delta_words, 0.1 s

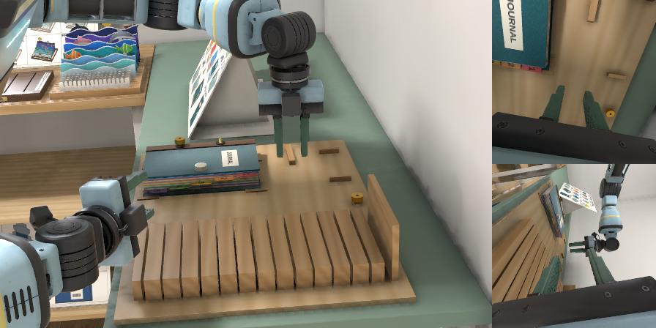R -176 484 1065, 31 8 95, -9 -99 11, 45. L 53 540 1358, -1 100 0, 100 1 -1, 32. Base. Camera 628, -2 38 92, 100 5 0

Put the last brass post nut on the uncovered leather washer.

R right 0 L right 41 near 30 ccw 20 tipright 1 B500500500
